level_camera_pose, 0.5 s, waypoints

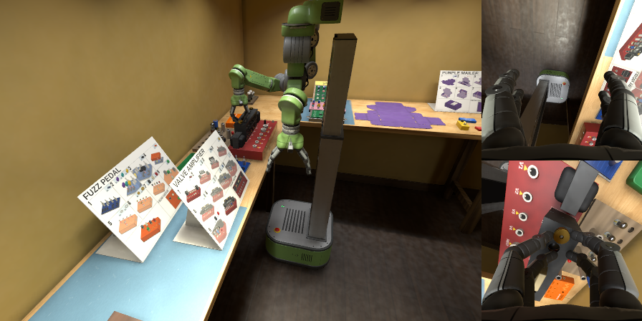R -28 535 1344, 0 100 4, -99 0 -16, 26, tips 18 -20 147, 18 21 147, -18 14 145, -18 -15 145. L 157 519 798, 0 100 0, -98 0 18, 126, tips 18 74 147, 18 -74 147, -18 -74 147, -18 74 147. Base. Camera 722, -2 51 86, 100 4 0
R493634586500600504401500484026t500500500i500500500m500500500r500500500 L539630450500600500402500518126t500500500i500500500m500500500r500500500 B500500500

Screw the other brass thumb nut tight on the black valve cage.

R489634582497600501477500403033t500496500i500503500m500509502r500491501 L539630449
